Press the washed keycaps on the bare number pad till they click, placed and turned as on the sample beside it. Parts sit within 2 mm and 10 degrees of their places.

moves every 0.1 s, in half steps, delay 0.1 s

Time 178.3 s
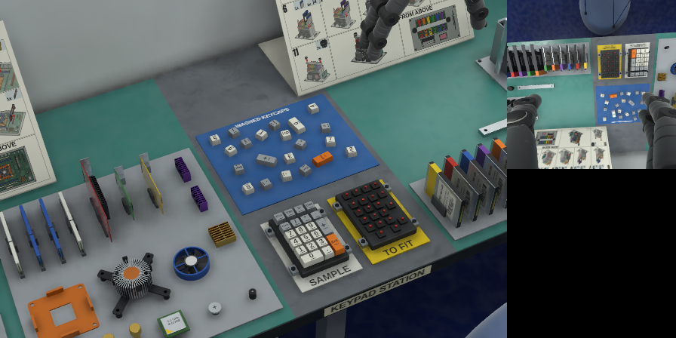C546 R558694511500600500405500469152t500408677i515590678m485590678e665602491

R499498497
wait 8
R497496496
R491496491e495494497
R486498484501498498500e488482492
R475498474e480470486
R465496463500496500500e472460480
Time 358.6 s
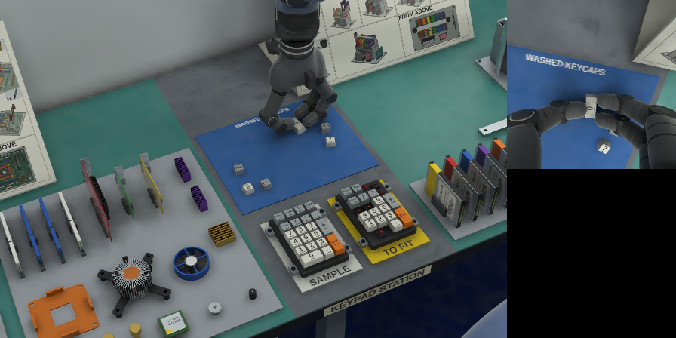C546 R512775549500600500584500554011t500483659i515516660m485516660e602639506

Rt500499500i500499500m500499500
Rt500501498i500498498m500498498
R499500497t500503497i500497498m500497498
Rm500498498
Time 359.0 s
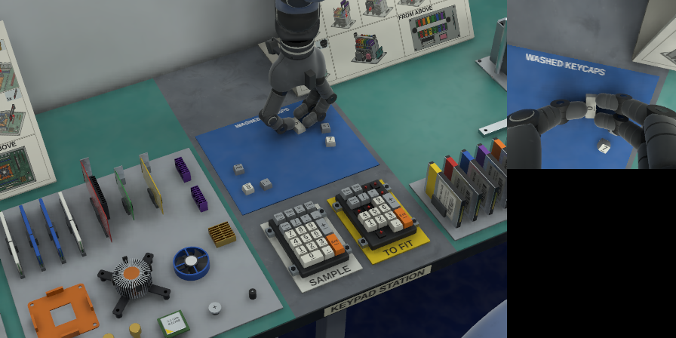C546 R512775549500600500584500554010t500482659i515515660m485515660e602639506

Rt500504498i500497499m500497499
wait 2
R499490497
R500484496
R500474496
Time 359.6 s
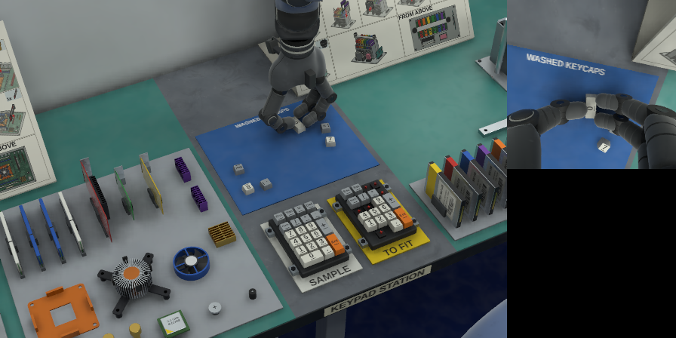C546 R512774549500600500584500554010t500483659i515515660m485515660e602639506

R501466494501502498500
R505464485501508498500
R510464471500518500500
R523470449500534500500
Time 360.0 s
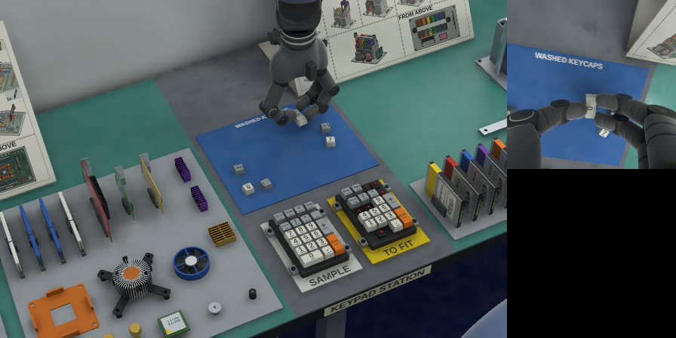C546 R513768547500600501587500550010t500483659i515515660m485515660e604635505

R533476423498550499500
R541490402498562499500e564504511
R547500391500570500500e565512512
R546500389500574500500e565518512
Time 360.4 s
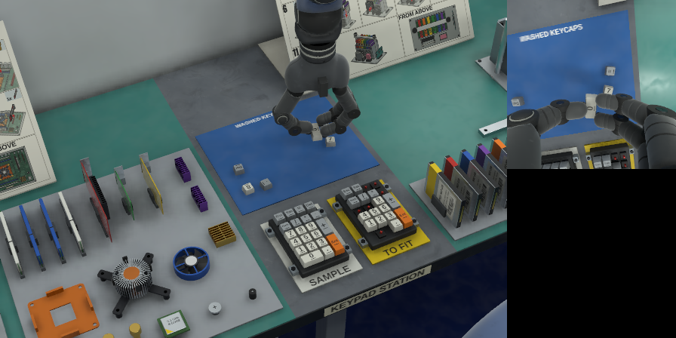C546 R521764529500600501599500511010t500483659i515515660m485515660e617633507

R544498392498574499500
R543498394496572498500
R541500393496572498500
R541500393498570499500e537520507
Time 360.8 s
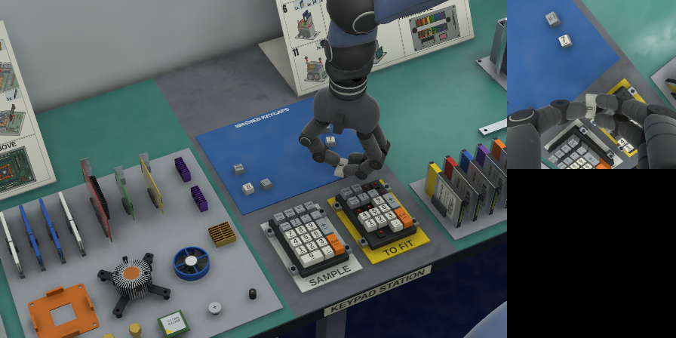C546 R533764503500600501587501451010t500483659i515515660m485515660e633637510

R540500395498570499500e533514505
R537500402498566499500e522516504
R536504409496558498500e518520504
R526506433496542498500e512516504
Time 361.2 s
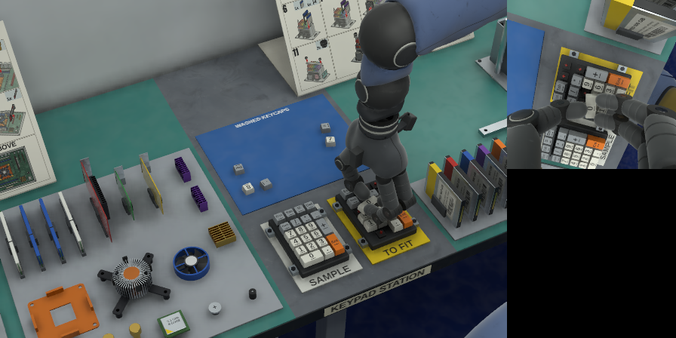C546 R541764484499600502557502418010t500483659i515515660m485515660e637639510

R517506457498528499500
R506504478498512499500
hold
hold
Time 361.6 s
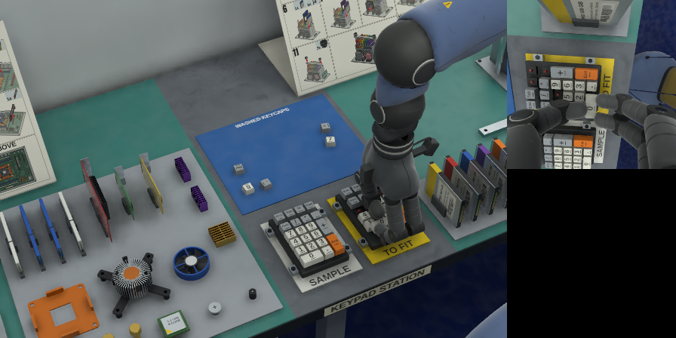C546 R545766476500600501542501409010t500483659i515515660m485515660e638641511

hold
R499502497
R499508497
R498510499
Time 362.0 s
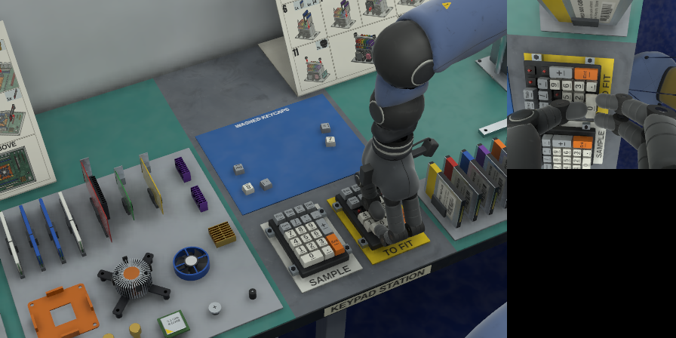C546 R545766476500600500542500409010t500483659i515515660m485515660e638642511

R496508498
R499506497
R499506497
R499504497
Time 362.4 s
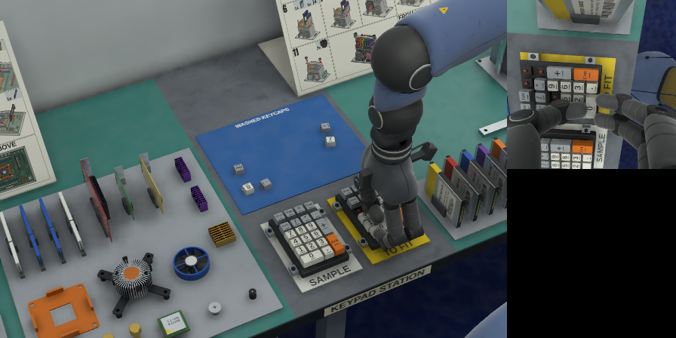C546 R545769476500600500542500409010t500483659i515515660m485515660e638644511

hold
hold
Rt500502499i500498499m500498499
R499498497t500500501i500499500m500499500
Rt500498500i500502500m500502500
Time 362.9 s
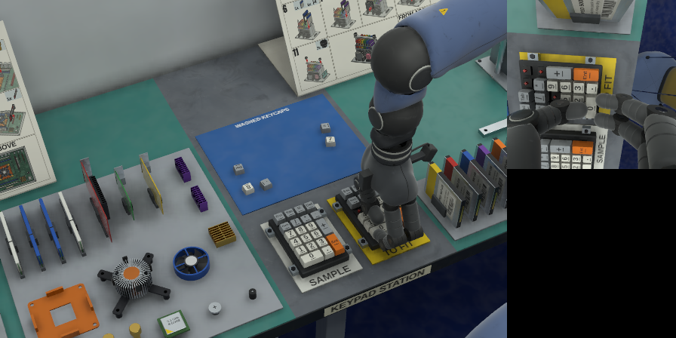C546 R545769476500600500542500409010t500483658i515515661m485515660e638644511

R499496497t500497500i500503500m500503500
R499494497t500495500i500505500m500505500
R499492497t500497500
R497488496t500499500
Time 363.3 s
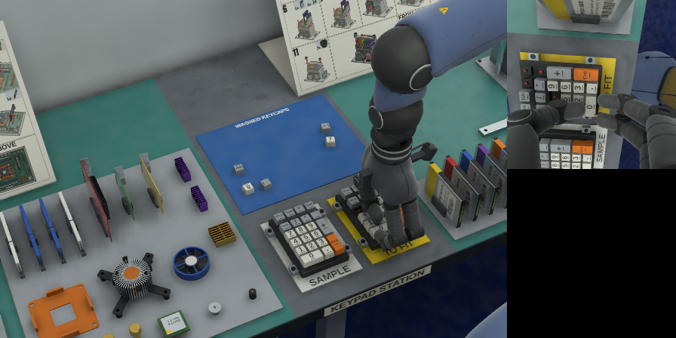C546 R545768476500600500542500409017t500479659i515518661m485518661e638643511

R497486496
hold
hold
hold
